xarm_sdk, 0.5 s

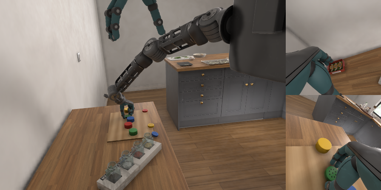R 258 -764 22, 0 0 -100, -90 -43 0, 44, tips 14 17 124, 24 76 125, 6 76 125, -10 40 65. L 455 -60 573, 0 0 -100, -100 0 0, 96, tips 15 12 123, 21 -106 124, 4 -106 125, -13 -107 122. Base. Camera 639 349 591, -39 -85 -35, -90 43 -6
right.set_servo_cartesian([257.5, -764.0, 22.3, -179.9, -0.1, -64.8])
right.set_gripper_position(390)
right.move_thumb(14.1, 17.3, 124.3)
right.move_index(23.6, 76.3, 125.1)
right.move_middle(6.3, 76.4, 124.8)
right.move_ring(-10.1, 40.1, 65.3)
left.set_servo_cartesian([454.7, -59.7, 573.3, -180.0, 0.0, -90.0])
left.set_gripper_position(850)
left.move_thumb(15.1, 12.0, 123.1)
left.move_index(21.1, -105.7, 124.2)
left.move_middle(4.0, -106.3, 125.3)
left.move_ring(-12.5, -106.8, 121.6)
base.move(0.0, 0.0, 0.0)

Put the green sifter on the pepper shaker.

right.set_servo_cartesian([256.7, -763.2, 20.5, -180.1, -0.1, -64.8])
right.set_gripper_position(159)
right.move_thumb(15.3, 31.3, 122.1)
right.move_index(23.5, 68.5, 124.3)
right.move_middle(6.4, 69.7, 123.1)
right.move_ring(-10.0, 40.1, 60.0)
left.set_servo_cartesian([454.6, -59.3, 573.3, -180.0, 0.0, -90.0])
base.move(0.0, 0.1, 0.0)
